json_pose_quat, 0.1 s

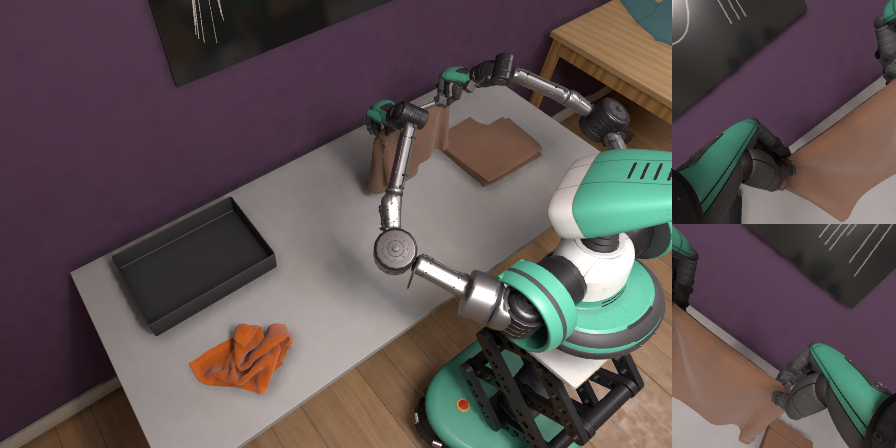R 661 -107 319, 19 11 -98, 97 10 20, 4, tips 16 31 124, 22 50 126, 5 50 127, -13 47 122, -27 88 110. L 666 101 316, 19 -10 -98, -97 12 -20, 0, tips 16 -35 125, 22 -51 126, 2 -49 126, -13 -48 122, -28 -49 109. Base. Camera -107 822 1279, 49 -35 -80, -58 -81 0
{"right": {"position": [0.661, -0.107, 0.319], "rotation": [0.036, 0.662, 0.741, 0.105], "gripper": 0.004, "thumb": [0.016, 0.031, 0.124], "index": [0.022, 0.050, 0.126], "middle": [0.005, 0.050, 0.127], "ring": [-0.013, 0.047, 0.122], "little": [-0.027, 0.088, 0.110]}, "left": {"position": [0.666, 0.101, 0.316], "rotation": [0.037, -0.655, 0.748, -0.099], "gripper": 0.000, "thumb": [0.016, -0.035, 0.125], "index": [0.022, -0.051, 0.126], "middle": [0.002, -0.049, 0.126], "ring": [-0.013, -0.048, 0.122], "little": [-0.028, -0.049, 0.109]}, "base": [0.000, 0.000, 0.000]}

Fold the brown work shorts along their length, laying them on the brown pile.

{"right": {"position": [0.682, -0.107, 0.322], "rotation": [0.043, 0.661, 0.740, 0.115], "gripper": 0.000, "thumb": [0.021, 0.074, 0.102], "index": [0.018, 0.024, 0.111], "middle": [0.005, 0.035, 0.118], "ring": [-0.013, 0.046, 0.122]}, "left": {"position": [0.687, 0.101, 0.318], "rotation": [0.043, -0.654, 0.748, -0.106], "thumb": [0.021, -0.079, 0.099], "index": [0.017, -0.023, 0.111], "middle": [0.006, -0.036, 0.118], "ring": [-0.013, -0.047, 0.122], "little": [-0.028, -0.050, 0.109]}}
